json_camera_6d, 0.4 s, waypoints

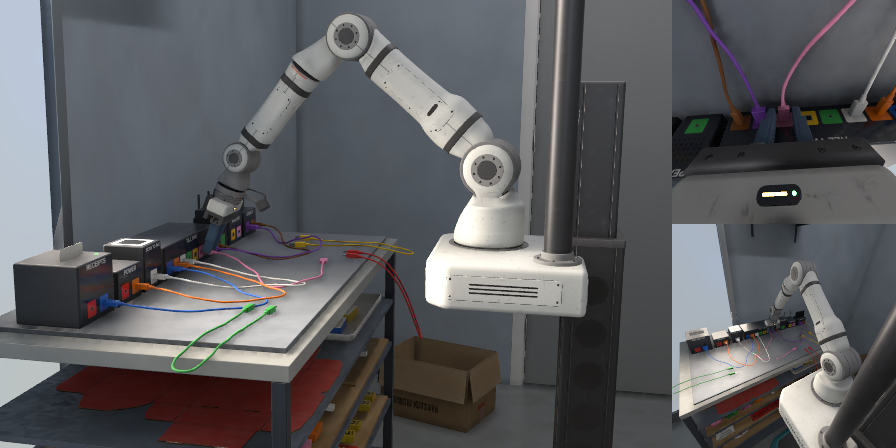R -293 51 1957, -36 90 24, -22 17 -96, 23. Base. Camera 434, 0 -99 -17
{"arm": {"position": [-0.293, 0.051, 1.957], "rotation": [0.909, 0.394, -0.134, -0.216, 0.170, -0.962], "gripper": 0.023}, "base": [0.000, 0.000, 0.000]}

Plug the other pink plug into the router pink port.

{"arm": {"position": [-0.270, -0.013, 1.944], "rotation": [0.892, 0.406, -0.198, -0.285, 0.166, -0.944], "gripper": 0.023}, "base": [0.000, 0.000, 0.000]}
